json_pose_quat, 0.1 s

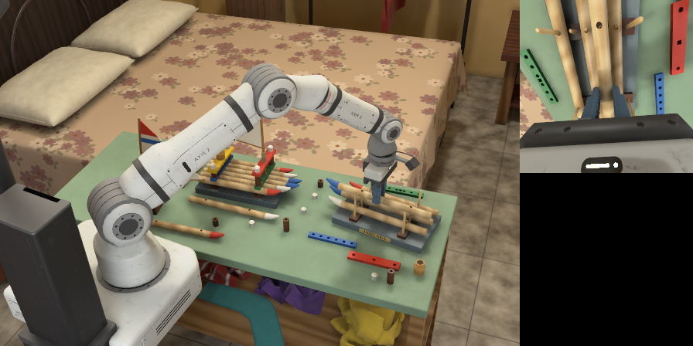R 625 -373 90, 0 1 -100, -100 7 0, 19. Camera -648 -779 1154, 69 42 -59, 48 -87 -6
{"arm": {"position": [0.625, -0.373, 0.090], "rotation": [0.001, -0.682, 0.731, 0.003], "gripper": 0.019}}

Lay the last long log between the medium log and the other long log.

{"arm": {"position": [0.624, -0.373, 0.082], "gripper": 0.000}}
